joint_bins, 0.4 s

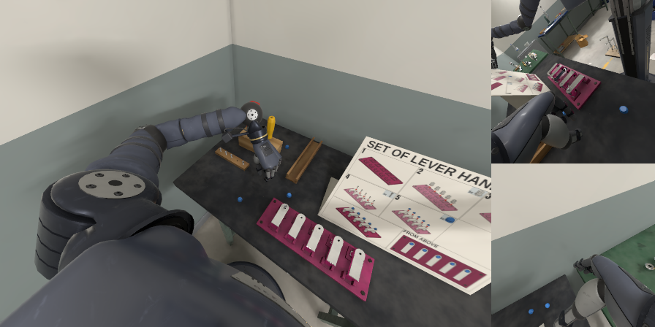R joints 52 62 -12 56 72 -71 36, 617 -613 1128, 38 57 -73, 70 -69 -17, 96, tips 15 -12 123, 21 106 124, 4 106 125, -13 107 122, -28 104 102. L joints 47 52 -52 106 101 -83 -65, 420 182 960, -2 0 -100, 34 94 -1, 8, tips 15 -31 125, 15 -63 126, 6 -44 74, -10 -40 66, -22 -39 60. Torso joints 754. Base. Head 35 52. Camera 112 44 1458, 50 35 -79, 57 -82 0

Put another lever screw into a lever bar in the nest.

129 128 128 128 128 128 128 255 128 128 128 128 128 128 128 128 128 128 128 128 128 128 128 128 149 135 83 145 117 76 21 128 128 128 128 128 128 128 128 128 128 128 128 128 128 128 127 128 128 128 128 128
